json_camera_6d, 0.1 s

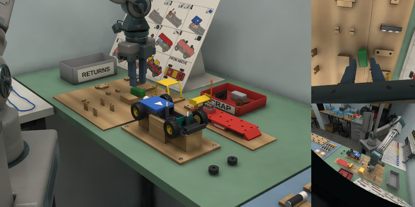R -52 -67 1266, 1 92 38, 66 -29 69, 29. Base. Camera 476, -1 -92 -39
{"arm": {"position": [-0.052, -0.067, 1.266], "rotation": [-0.747, -0.247, 0.617, 0.664, -0.290, 0.689], "gripper": 0.029}, "base": [0.000, 0.000, 0.000]}

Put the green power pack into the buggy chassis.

{"arm": {"position": [-0.052, -0.054, 1.272], "rotation": [-0.749, -0.246, 0.615, 0.662, -0.290, 0.691], "gripper": 0.029}, "base": [0.000, 0.000, 0.000]}
